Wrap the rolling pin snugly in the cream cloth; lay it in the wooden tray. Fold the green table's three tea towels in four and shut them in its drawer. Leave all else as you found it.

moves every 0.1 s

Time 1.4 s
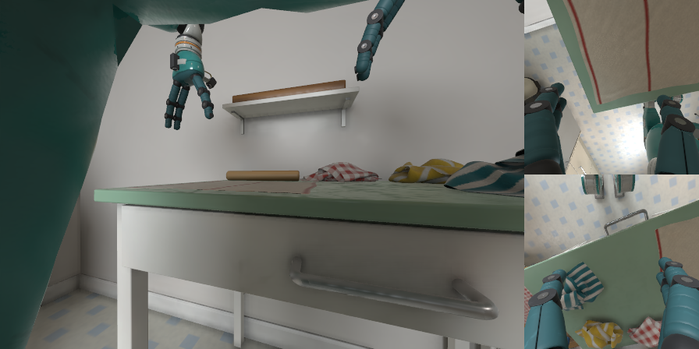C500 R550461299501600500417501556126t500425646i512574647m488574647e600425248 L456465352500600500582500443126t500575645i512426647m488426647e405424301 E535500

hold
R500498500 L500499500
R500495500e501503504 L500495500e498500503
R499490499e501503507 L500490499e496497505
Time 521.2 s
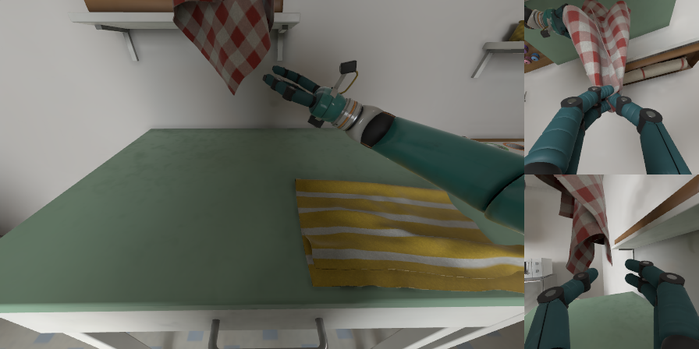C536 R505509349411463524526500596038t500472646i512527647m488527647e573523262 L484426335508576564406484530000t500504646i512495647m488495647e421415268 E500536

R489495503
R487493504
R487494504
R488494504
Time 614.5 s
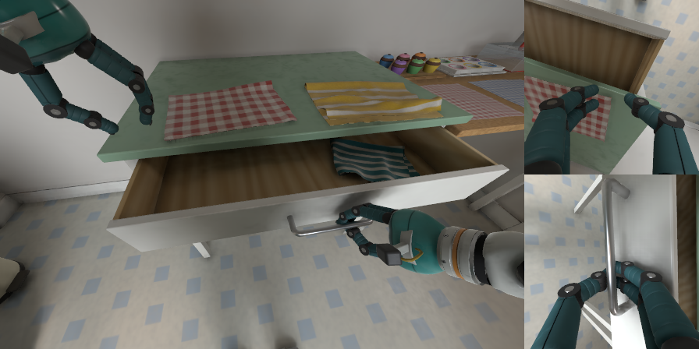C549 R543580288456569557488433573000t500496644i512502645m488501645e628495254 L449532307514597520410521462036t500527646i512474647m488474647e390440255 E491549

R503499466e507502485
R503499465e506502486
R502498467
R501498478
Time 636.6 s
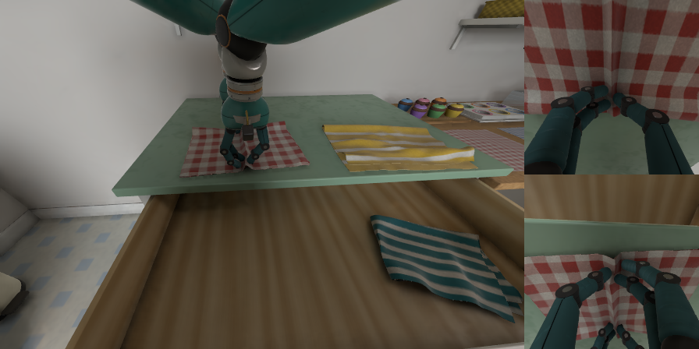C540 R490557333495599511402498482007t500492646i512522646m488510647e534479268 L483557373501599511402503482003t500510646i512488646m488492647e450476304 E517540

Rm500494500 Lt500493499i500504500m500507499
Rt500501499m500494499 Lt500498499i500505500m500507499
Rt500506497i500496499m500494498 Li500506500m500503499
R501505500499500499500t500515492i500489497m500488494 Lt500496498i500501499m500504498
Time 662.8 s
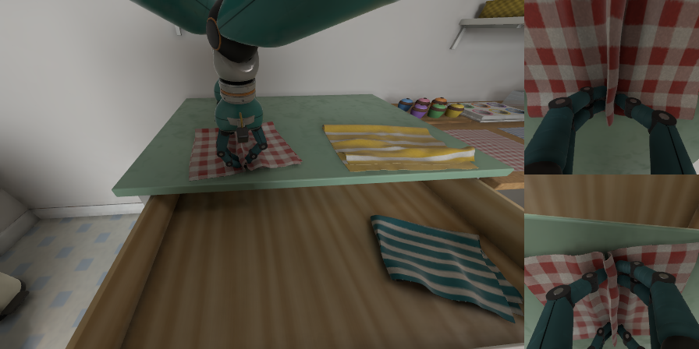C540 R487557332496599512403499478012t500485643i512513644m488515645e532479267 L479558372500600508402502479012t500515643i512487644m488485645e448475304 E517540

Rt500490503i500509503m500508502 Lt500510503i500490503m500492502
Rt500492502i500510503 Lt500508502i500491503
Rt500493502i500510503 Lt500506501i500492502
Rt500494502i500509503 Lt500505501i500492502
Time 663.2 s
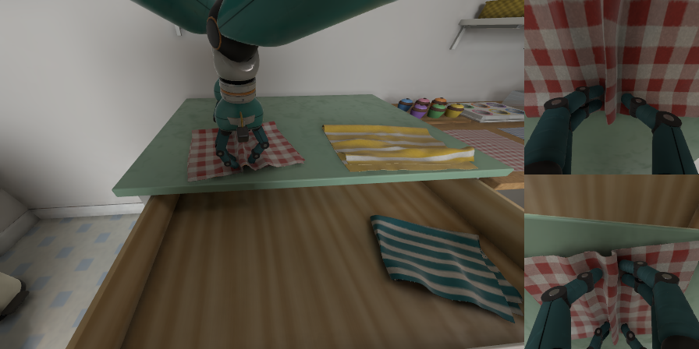C540 R487557333496599512403499478025t500478645i512519645m488522647e532479267 L479557372500600508402502479027t500523645i512481646m488479647e448475304 E517540

Ri500509503
Rt500495502 Li500493502
Ri500509502
Li500493502
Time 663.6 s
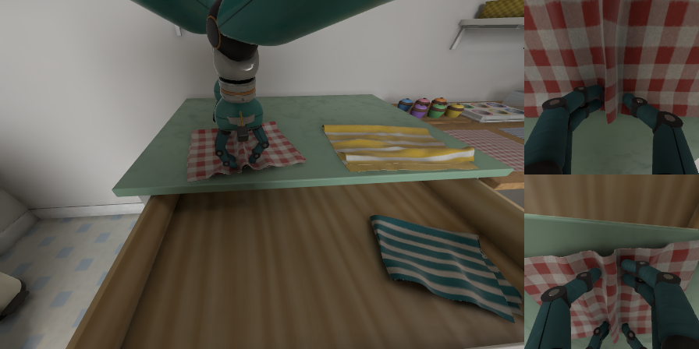C540 R487557333496599512403499478029t500476646i512522646m488522647e532479267 L479557372500600508402502479029t500524646i512479646m488478647e448475304 E517540

Rt500497501i500508502
Lt500501500
hold
Rt500501500i500502501m500499500 Lt500498500i500498501m500502500
Rt500511497i500493499m500493498 Lt500489497i500506499m500508498
Rt500519493i500487496m500486496 Lt500481493i500513496m500514495
Rt500521492i500484495m500484495 Lt500480491i500515495m500516494
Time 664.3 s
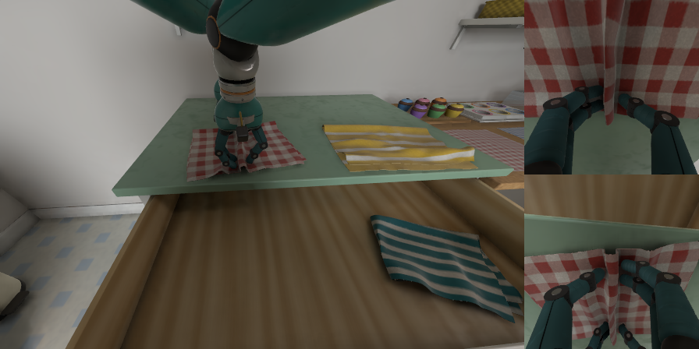C540 R487557332496599512403498478015t500486643i512518645m488516645e532479267 L479557372500600508402502479013t500514643i512483644m488485645e448475304 E517540

Rt500515494i500486496m500487496 Lt500485494i500513496m500513496
Rt500508497i500491498 Lt500493498i500507499m500507498
Rt500504500i500495500m500495499 Lt500496500i500505500m500504500
Ri500495500m500494499 Lt500493498i500507499m500507498
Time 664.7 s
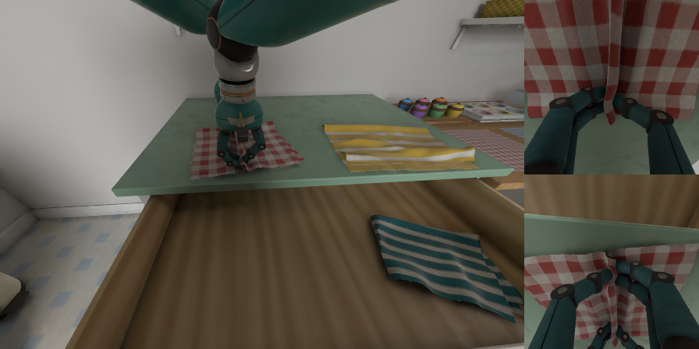C540 R487557333496599512403499478001t500493641i512512644m488511644e532479267 L479558372500600508402502479002t500508641i512489644m488491644e448475304 E517540

Lt500493498
Rt500509496i500491497m500489496 Lt500488495i500510496m500511496
Ri500490497
R500503500t500512494i500488496m500487495 Lt500487493i500512495m500512495
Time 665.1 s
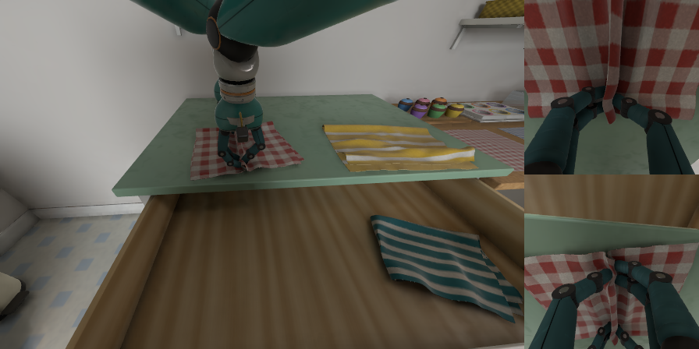C540 R487557333496599512403499478000t500493642i512510644m488510645e532479267 L479558372500600508402502479000t500508642i512490644m488491645e448475304 E517540

Rt500513494 Lt500486493i500513495
Ri500488495m500486494 Lm500512495
Rt500514493
Lm500513495
hold
hold
Li500513495m500513494
hold
hold
Lt500485493
hold
hold
Li500514494
Lm500514494
Lt500485492
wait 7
R500501500 L500500500
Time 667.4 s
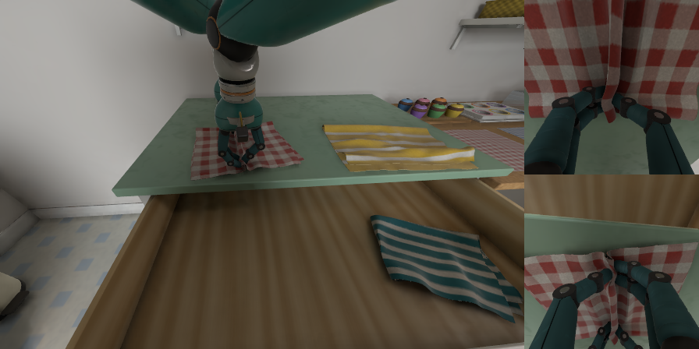C540 R487557333496599512403499478000t500494642i512510645m488510645e531479267 L479557372500600508402502479000t500508643i512490645m488492645e448475304 E517540

R500498500 L500497500
R500496500 L500495501
R500494499i500488495 L500494500
R500491499m500485494 L500492500i500514494
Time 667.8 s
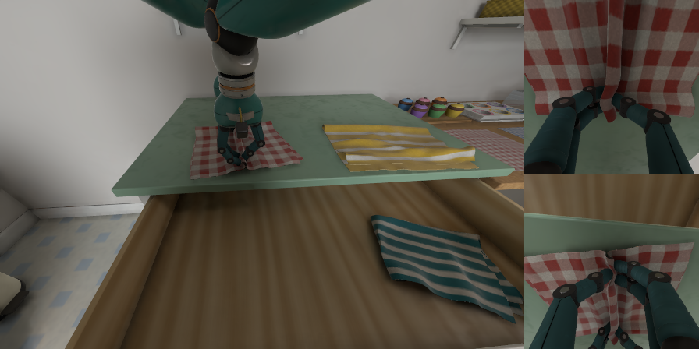C540 R487555332496599512403499478000t500494642i512510645m488510645e533478268 L479555372500600508402502479000t500507642i512490645m488492645e447473304 E517540

R500489499 L499489500
R500489499 L500488500
R500489500t500514493i500487495 L500489500t500485492
R500489500 L500490500
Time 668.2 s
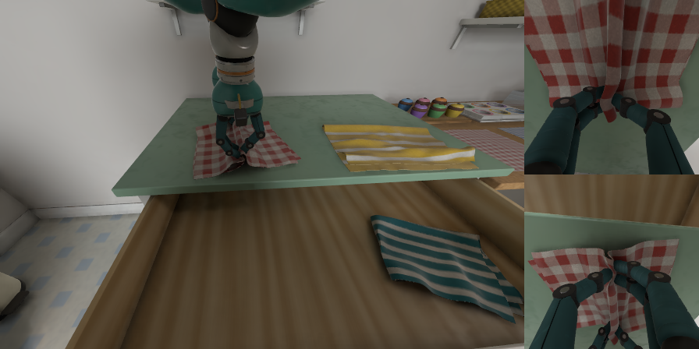C540 R487549333496599512403499477000t500494642i512509645m488510646e535475269 L479550372500600509402502479000t500507642i512490645m488492645e445469305 E517540

R500488499 L499489500
R500489499t500515492m500485493 L500488499
R500490500 L500489500
R500494499 L500494500
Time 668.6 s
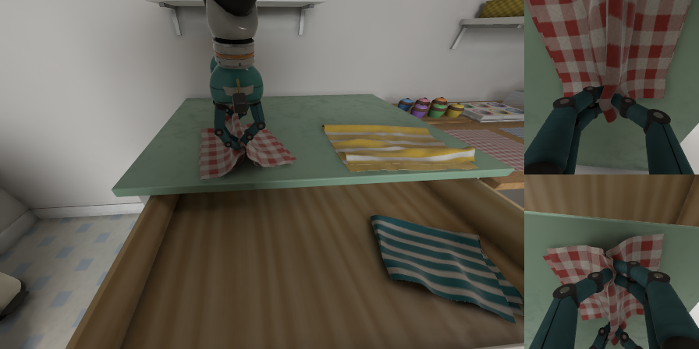C540 R487544333496599512403499477000t500494642i512509645m488510646e537472270 L479545372500600508402502479000t500507642i512490645m488492645e443465305 E517540

R500498499
Li500514494
hold
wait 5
R500493500 L500493500
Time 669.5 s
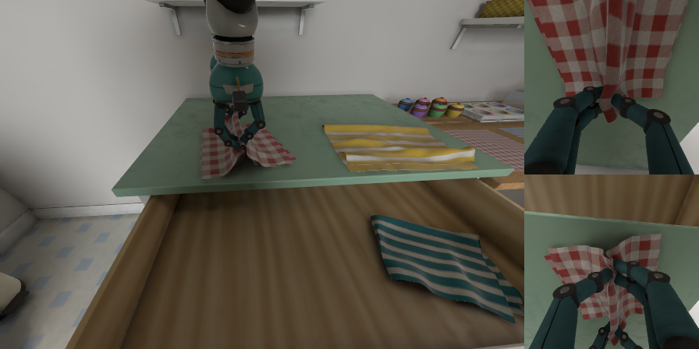C540 R487544332496599512403499477000t500494642i512509645m488510646e537471270 L479544372500600508402502479000t500507642i512491645m488492645e443465305 E517540

R500485499499500500500 L500486499
R500481499499501500500 L500482499
R500483498 L499483499
R500483499499500500500 L500483499
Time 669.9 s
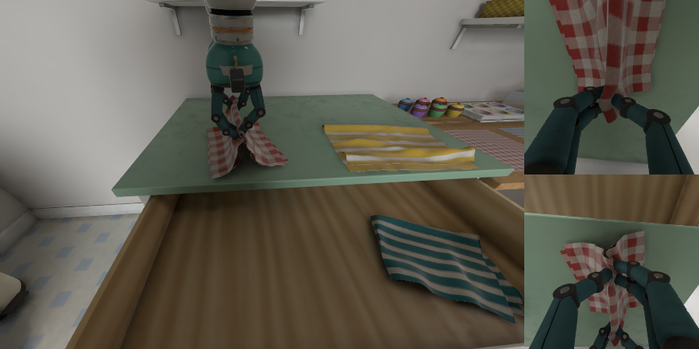C540 R487537332496599511402499478000t500494642i512509645m488510646e539467270 L479537371500600508402502479000t500507642i512491645m488492645e441460305 E517540

R500483499498500500500 L500483499e498486500
R500483499 L499483499
R500482499 L500482499t500485492
R500482498499501499500e499487500 L500482499
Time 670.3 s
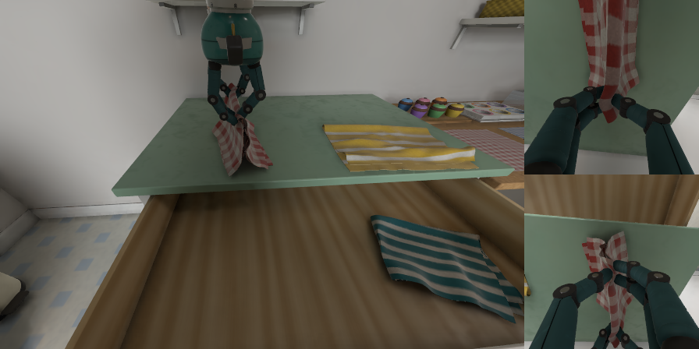C540 R487529332496600509402498478000t500494642i512509645m488510646e539463271 L479529371500600508402502479000t500507642i512491645m488492645e440455305 E517540

R500482499e497487500 L500483500499501500500
R499483499499500500500e498489499 L500483500
R500483499498500500500e499490500 L500483499
R500482498e499491500 L500482499
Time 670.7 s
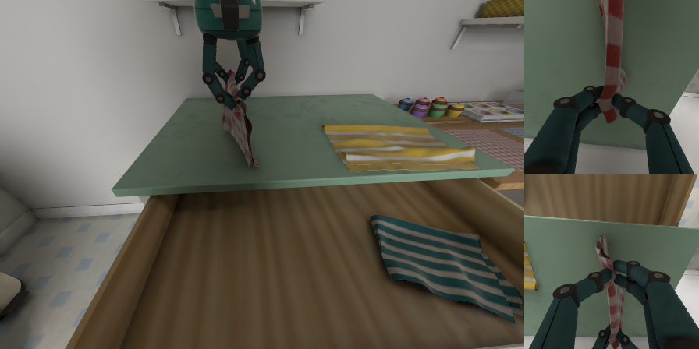C540 R487522331497600508402499479000t500494642i512509645m488510646e538458271 L479523370500600508402502480000t500507642i512491645m488492645e439450305 E517540

R500484498e500492499 L500484499
R500489500e499494499 L500488500
hold
hold
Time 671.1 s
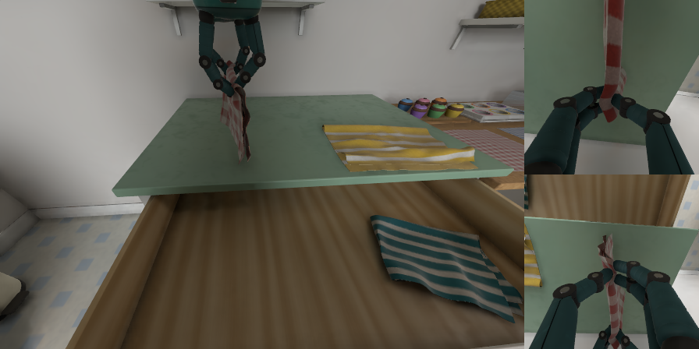C540 R487517331497600507402499479000t500494642i512509645m488510646e538456271 L479517370500600508402502480000t500507642i512491645m488492645e439448304 E517540

L500499501
hold
hold
hold
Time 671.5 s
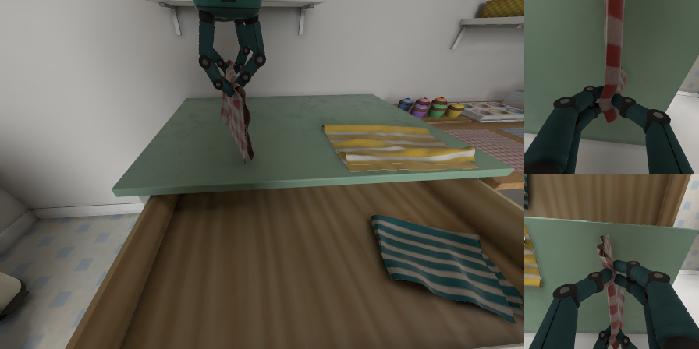C540 R487517331497600507402499479000t500494642i512509645m488510646e538456271 L479517370500600508402502480000t500507642i512491645m488492645e438448304 E517540

hold
hold
hold
hold
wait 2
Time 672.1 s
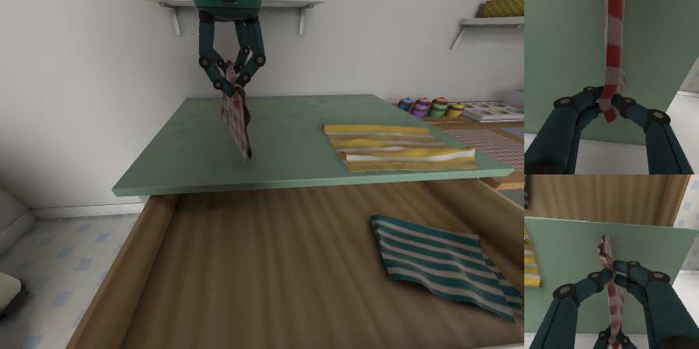C540 R487517331497600507402499479000t500494642i512509645m488510646e538456270 L479517370500600508402502480000t500507642i512491645m488492645e438448304 E517540

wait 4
B499499500
B493496501
B480489501
B468481502
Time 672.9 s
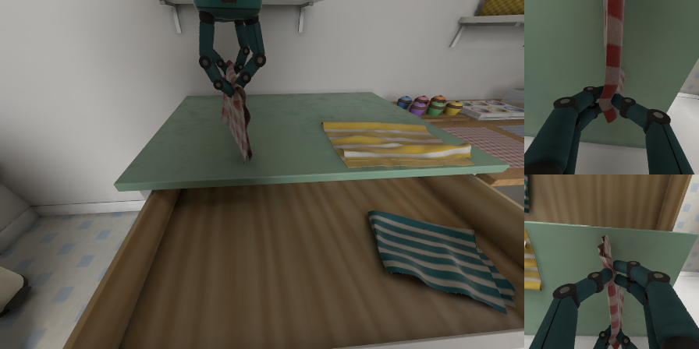C540 R487518331497600506402499479000t500494642i512509645m488510646e538455271 L479518370500600507402502480000t500507642i512491645m488492645e438448305 E517540

B460476502
B461477502
B469482501
B482489501
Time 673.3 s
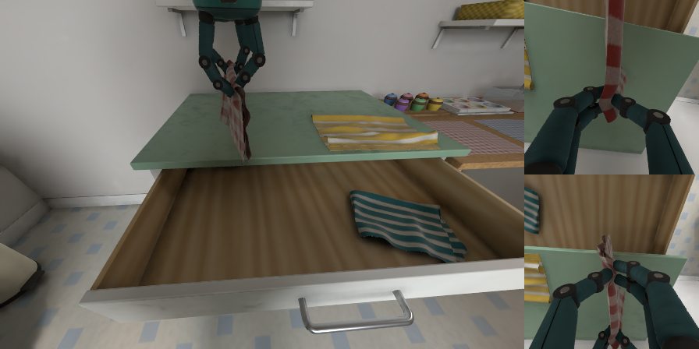C540 R487517331497600507402499479000t500494642i512509645m488510646e537456273 L479517370500600508402502480000t500507642i512491645m488492645e438448306 E517540

hold
R500501503
hold
hold
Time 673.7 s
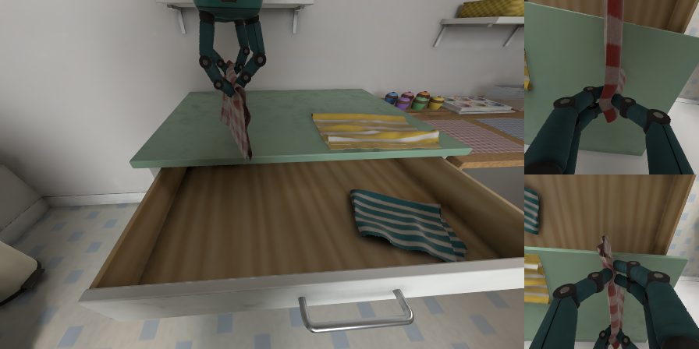C540 R487517331497600507402499479000t500494642i512509645m488510646e538455270 L479518370500600507402502480000t500507642i512491645m488492645e439448304 E517540

hold
hold
hold
hold
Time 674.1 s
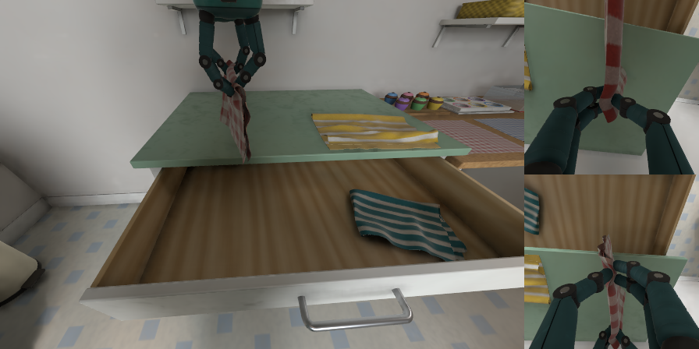C540 R487517331497600507402499479000t500494642i512509645m488510646e538455270 L479517370500600508402502480000t500507642i512491645m488492645e438448304 E517540

hold
hold
R500500500
hold
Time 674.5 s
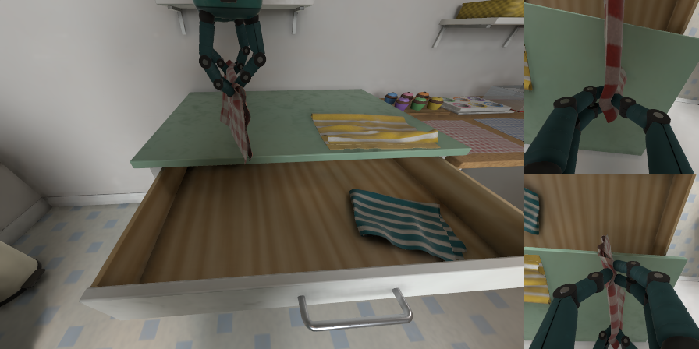C540 R487517331497600507402499479000t500494642i512509645m488510646e538456271 L479517370500600508402502480000t500507642i512491645m488492645e438448304 E517540

R503499495 L504499495
R510498487500501499500 L511498487500501500500
R515499481500502499500 L516498482500502500500
R516500479499502500500 L518501479500502499500
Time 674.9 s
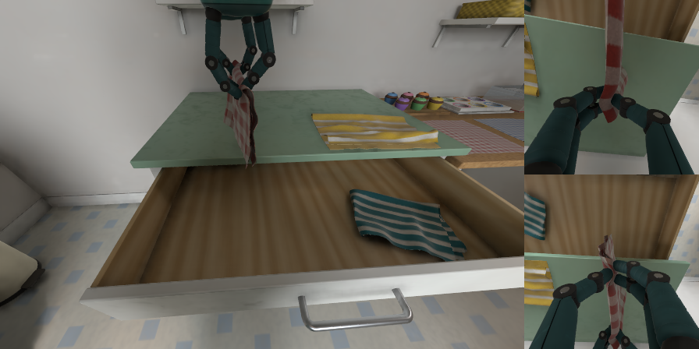C540 R492517325498600507402500481000t500494642i512509645m488510646e547454271 L484517364501600508402502482000t500507642i512491645m488492645e437446304 E517540

R515501479498502500500 L518502480500502499500
R514501479499502499500 L517501480499502500500
R515500479499502499500 L518500480499502500500
R515500479498502499500 L518501480500502500500e504492498
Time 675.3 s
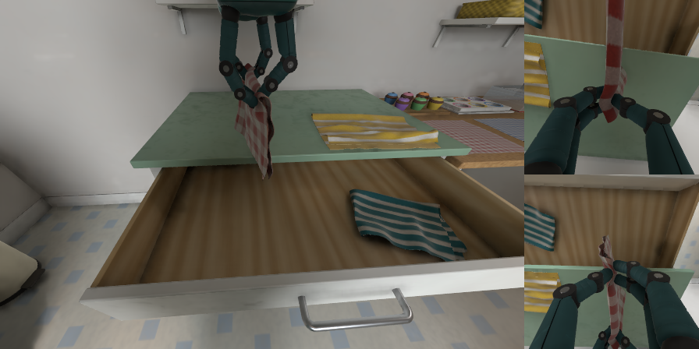C540 R498517316500600506401501484000t500494642i512509645m488510646e560452271 L493517355501600507401503485000t500507642i512491645m488492645e437443303 E517540

R515501479498502499500e521493496 L517501480500502500500e505492498
R515501479499502499500 L517501480499502499500e505495499
R515500480499502499500 L517501480499502499500
R515501480499503499500 L517501480499502500500
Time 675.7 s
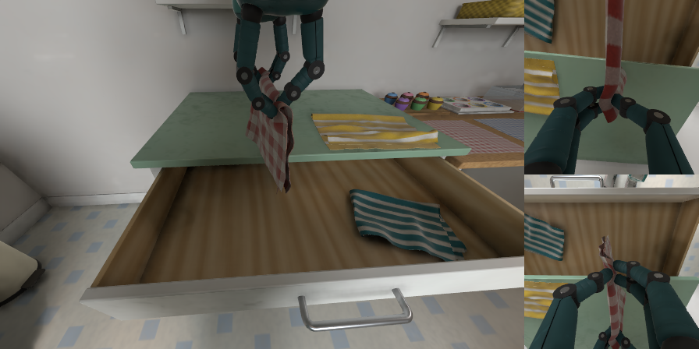C540 R505517307501600505401502487000t500494642i512509645m488510646e569449269 L500517346502600507401503488000t500507642i512491645m488492645e439441303 E517540

R515501479 L518501480499502500500
R515500479498502499500 L518501480500502500500
R515500479498502499500 L518501480500502499500
R515500479499502499500 L518501480
